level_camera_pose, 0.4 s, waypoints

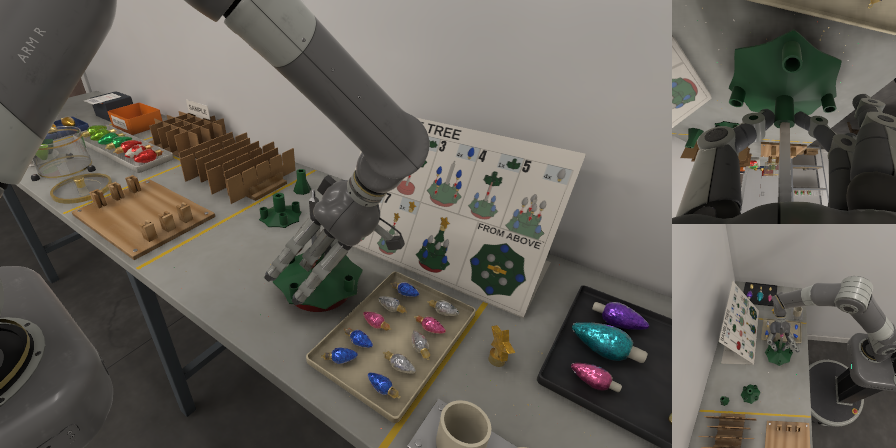R -40 479 614, -43 87 25, -52 -2 -85, 25, tips 0 -25 175, 30 98 175, 0 24 178, -30 102 174. Base. Camera 571, -1 56 83, 100 2 0
R490620403457587525448498415025t500500500i500500500m500500500r500500500 B500500500

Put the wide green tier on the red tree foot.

R494611400458588523448498415034t500495500i500511494m500504500r500510494
